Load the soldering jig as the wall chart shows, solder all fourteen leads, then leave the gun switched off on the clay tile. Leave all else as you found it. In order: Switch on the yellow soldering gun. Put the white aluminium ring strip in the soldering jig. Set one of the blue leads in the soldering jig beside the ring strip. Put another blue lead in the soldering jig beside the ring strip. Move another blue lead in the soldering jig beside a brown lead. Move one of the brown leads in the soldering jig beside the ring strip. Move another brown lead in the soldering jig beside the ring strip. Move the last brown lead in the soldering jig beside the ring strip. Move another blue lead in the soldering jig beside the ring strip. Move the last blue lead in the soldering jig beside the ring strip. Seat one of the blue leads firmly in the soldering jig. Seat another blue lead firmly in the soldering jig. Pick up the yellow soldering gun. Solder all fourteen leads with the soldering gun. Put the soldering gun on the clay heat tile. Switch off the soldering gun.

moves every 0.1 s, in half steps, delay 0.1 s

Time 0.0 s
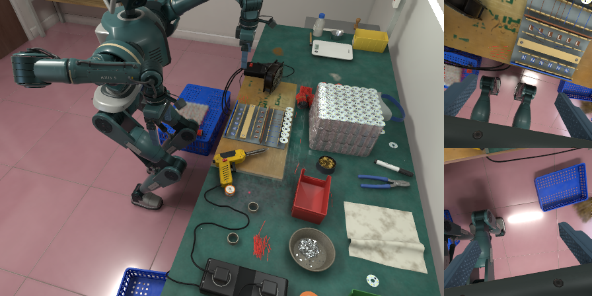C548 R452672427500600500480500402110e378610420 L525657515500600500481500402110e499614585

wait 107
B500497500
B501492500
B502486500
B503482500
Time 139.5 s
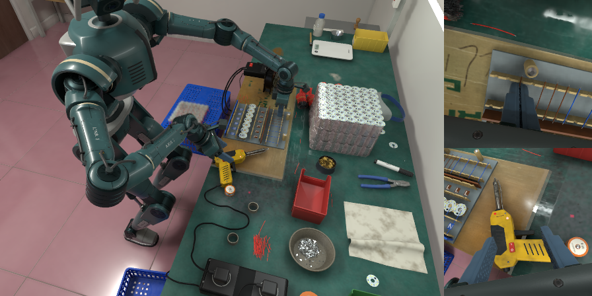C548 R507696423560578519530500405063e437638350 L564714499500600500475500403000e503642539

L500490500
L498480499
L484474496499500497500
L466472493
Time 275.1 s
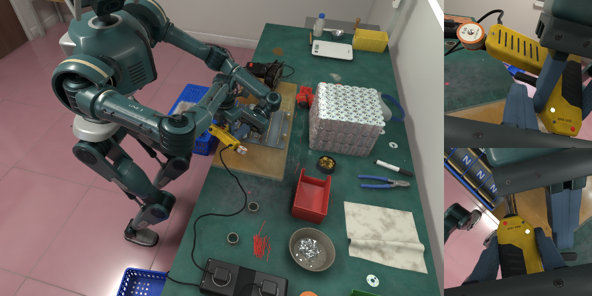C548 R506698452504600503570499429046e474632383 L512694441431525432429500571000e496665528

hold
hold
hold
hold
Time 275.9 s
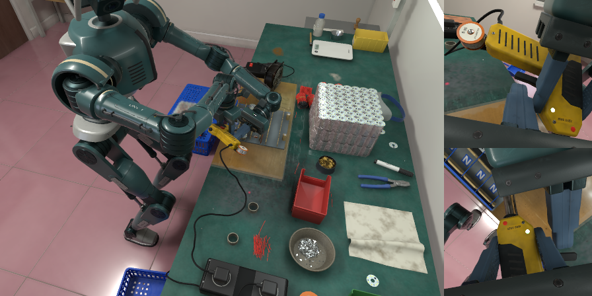C548 R506698452504600502570499429046e474632383 L512694441431525432429500571000e496665528

hold
R500498500
L499500502
hold
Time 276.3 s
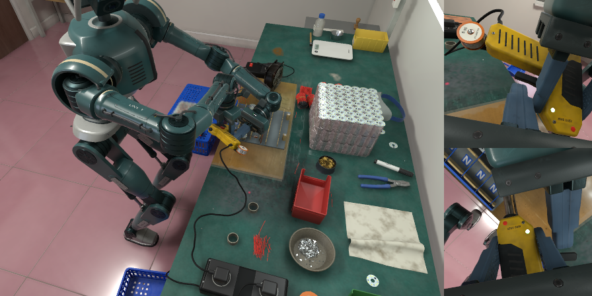C548 R506698452504600502570499429046e474632383 L512694441431525432429500571000e496665528

hold
hold
hold
hold
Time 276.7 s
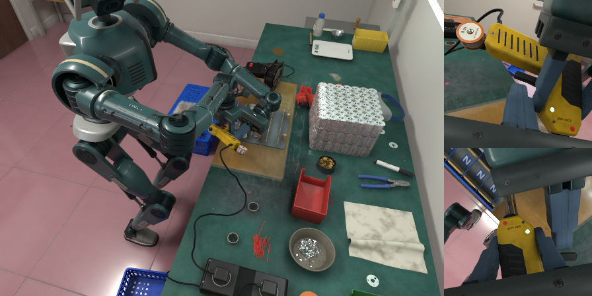C548 R506698452504600502570499429046e474632383 L512694442431525432429500571000e496665528

hold
hold
R499498502 L502498501
R499496502
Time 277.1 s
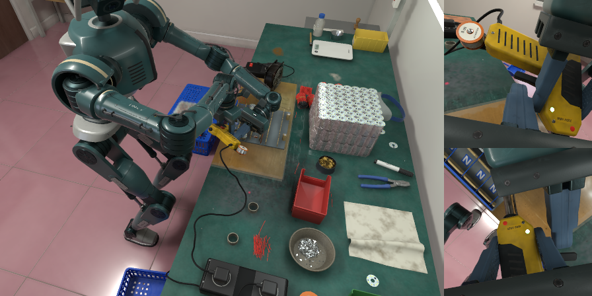C548 R506698452504600502570499429046e474632383 L512694442431525432429500571000e496665528

R499492502e503486503 L500492500
R501486498 L499488497e505490504
R503488488 L493480480e507484492
R503490475 L488476461
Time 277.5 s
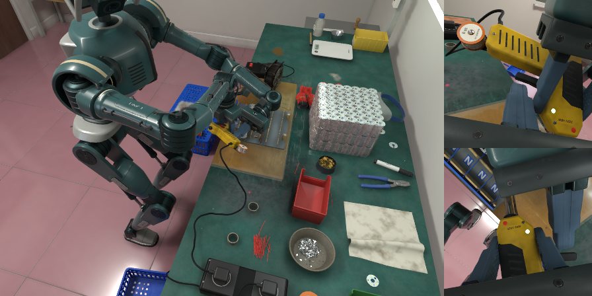C548 R506696452504600502570499429046e474630384 L513692441431525432429500571000e496665529

R504498469 L489486457
R505498472 L499494465
R504500484 L510506487
L515512506
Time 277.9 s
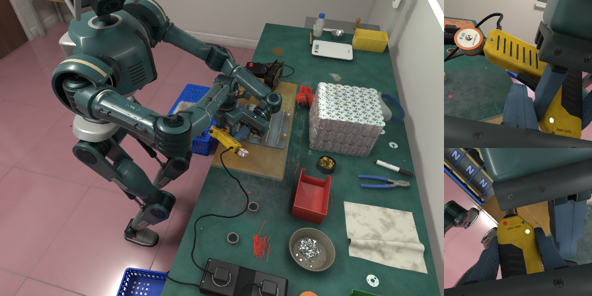C548 R506695446504600502570499428046e472629380 L512691434431526432429499571000e496662523

L509510510
hold
hold
hold
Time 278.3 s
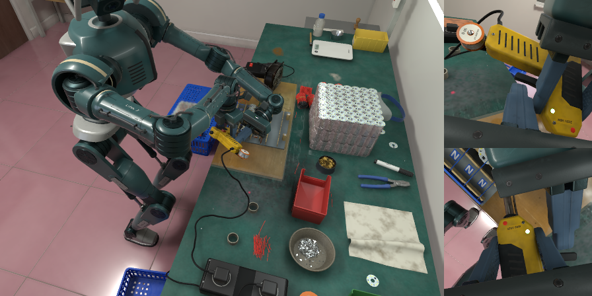C548 R507696446504600502570499429046e471629379 L513692435431525432430500571000e496662521

hold
hold
hold
L502500501
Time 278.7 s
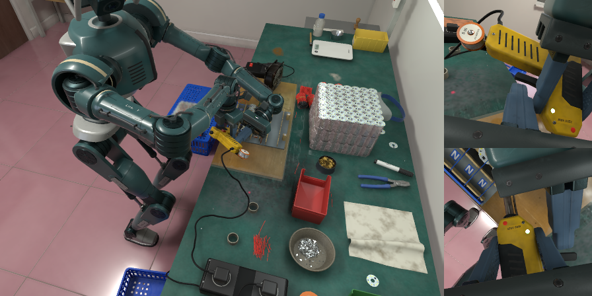C548 R507696446504600502570499429046e471629379 L513692435431525432429499571000e496662521

hold
L500500500
R499498502 L499500502
R502496512 L501498513
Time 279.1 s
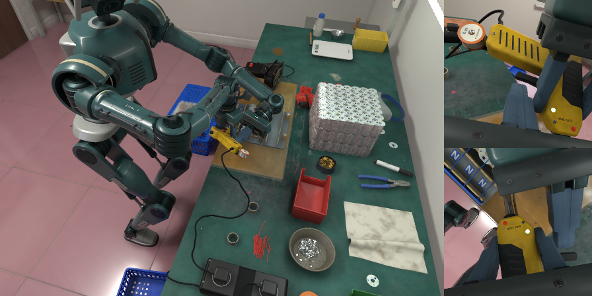C548 R507696446504600502570499429046e471629379 L514692435431525432429500571000e496662521

R507496526 L507498526
R510498534 L510500534
R510500534 L509502536
R506500522 L507502525
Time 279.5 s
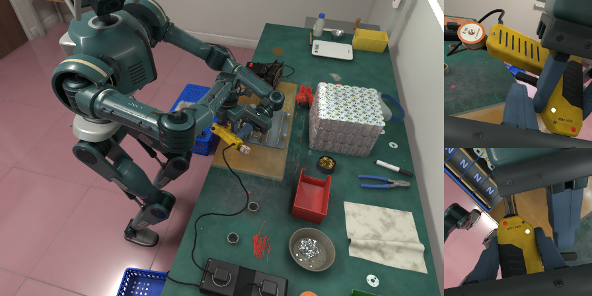C548 R508695451503600502570499429046e474630383 L515692440431525432429499571000e497663525

R503498510
hold
hold
hold
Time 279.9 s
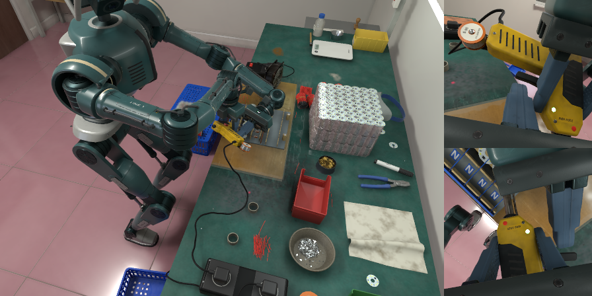C548 R509696454504600502570499429046e475630386 L516692443431525432429500571000e497663527

hold
hold
hold
R503504499 L500504500
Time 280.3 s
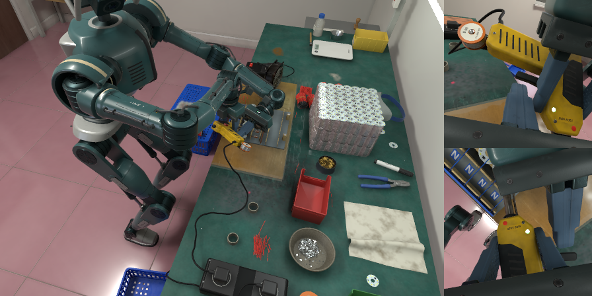C548 R509696454504600502570499429046e475630386 L516692443431525432429500571000e497663527

R503508497 L503508499
R503508499 L503510499
R503504499 L501508498
R501502498
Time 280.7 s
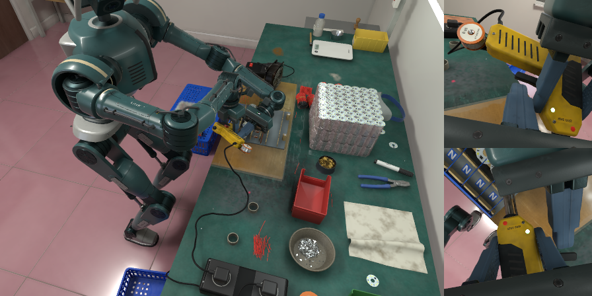C548 R509697454503600502570499429046e475631386 L516694443431525432429499571000e496663526

R500500496 L499502497
L499500497
hold
hold
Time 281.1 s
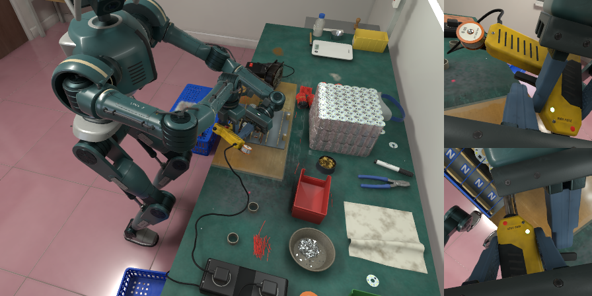C548 R509698453504600502570499429046e475631386 L516694442431525432429499571000e496663525

hold
hold
hold
hold
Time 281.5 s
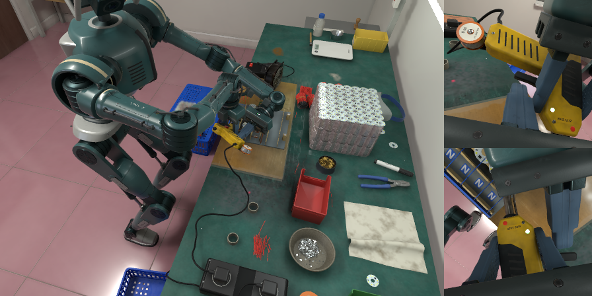C548 R509698453504600502570499429046e475631386 L516694442431525432429499571000e496663525

hold
hold
hold
hold
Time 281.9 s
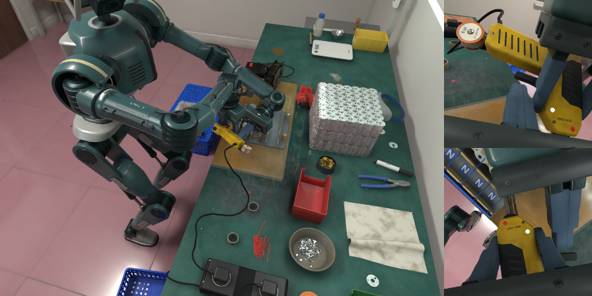C548 R509698453504600502570499429046e475631386 L516694442431525432429500571000e496663525

hold
hold
hold
hold
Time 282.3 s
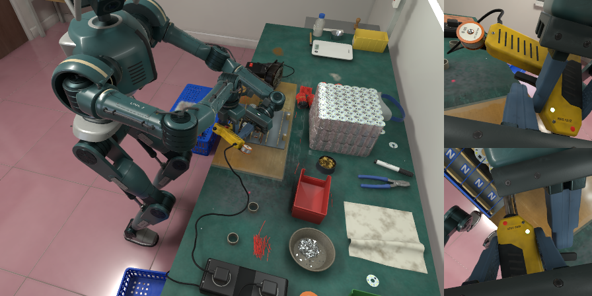C548 R509698453504600502570499429046e475631386 L516694442431525432429499571000e496663525

hold
hold
R499498502 L501500503
hold
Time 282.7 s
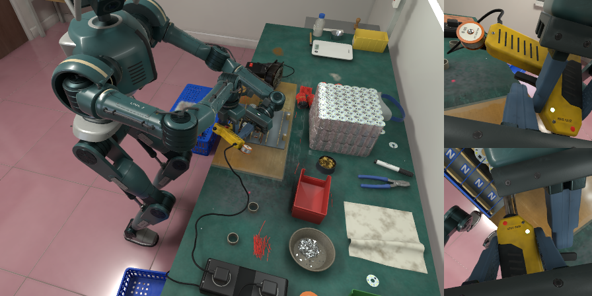C548 R509698453504600502570499429046e475631386 L516694442431525432429499571000e496663525

hold
hold
hold
hold
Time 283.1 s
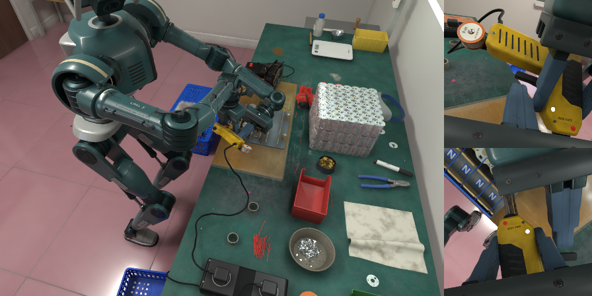C548 R509698454504600502570499429046e475631386 L516694443431525432429499571000e496663525

hold
hold
hold
hold
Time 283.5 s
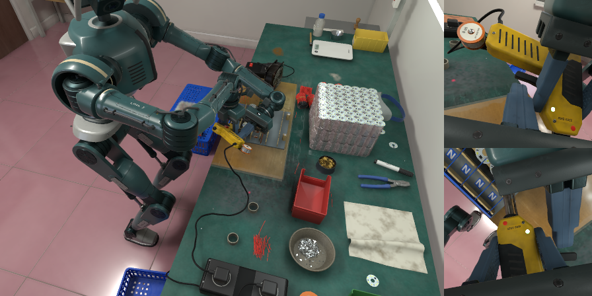C548 R509698454504600502570499429046e475631386 L516694443431525432429499571000e496663525

hold
hold
hold
hold
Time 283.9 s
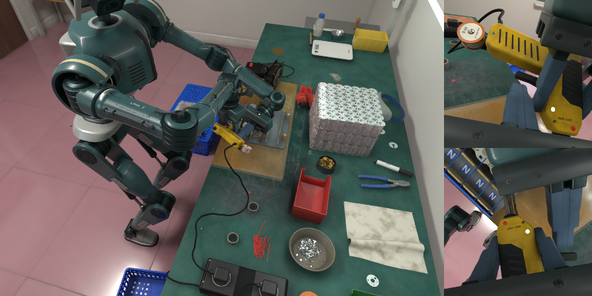C548 R509698454504600502570499429046e475631386 L516694443431525432429499571000e496663525

hold
hold
hold
R500498500
